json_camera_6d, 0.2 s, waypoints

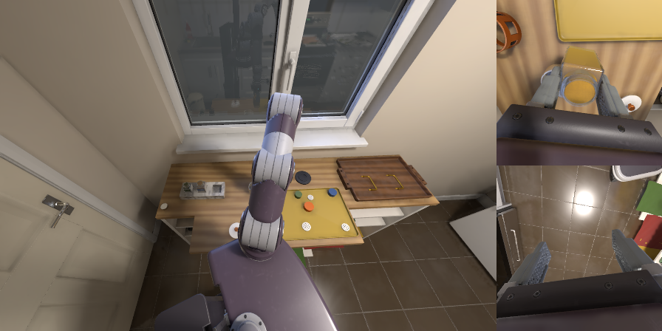R 472 745 274, 0 62 78, -40 -72 57, 94. L 116 106 874, 1 62 79, -15 78 -61, 54. Base. Head 67 52. Camera 1760, 0 -62 -78
{"right": {"position": [0.472, 0.745, 0.274], "rotation": [-0.917, 0.312, -0.248, -0.398, -0.720, 0.568], "gripper": 0.094}, "left": {"position": [0.116, 0.106, 0.874], "rotation": [0.989, 0.111, -0.099, -0.149, 0.778, -0.611], "gripper": 0.054}, "base": [0.000, 0.000, 0.000], "head": [1.161, 0.901]}

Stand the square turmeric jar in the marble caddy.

{"right": {"position": [0.472, 0.746, 0.274], "rotation": [-0.917, 0.312, -0.247, -0.398, -0.720, 0.568], "gripper": 0.094}, "left": {"position": [0.053, 0.095, 0.878], "rotation": [0.993, 0.089, -0.071, -0.114, 0.780, -0.615], "gripper": 0.045}, "base": [0.000, 0.000, 0.000], "head": [1.159, 0.901]}
